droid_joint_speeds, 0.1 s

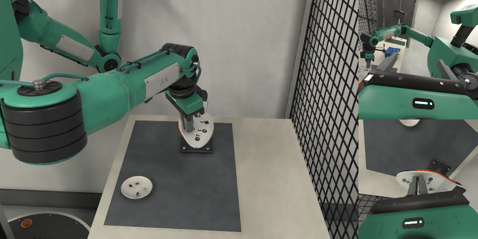R joints 96 21 -101 90 95 -69 34, 629 -7 172, 9 19 -98, -57 82 10, 6. L joints 36 32 24 130 -46 91 -3, 337 249 483, -10 -99 -7, -99 10 11, 110. Torso joints 638. Camera 670 -768 713, -7 82 -56, 100 7 -1

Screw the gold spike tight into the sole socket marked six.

[0.00, -0.01, 0.00, -0.01, 0.01, -0.02, 0.02, 0.82, 0.00, 0.00, 0.00, 0.00, 0.00, 0.00, 0.00, 0.00, 0.001]
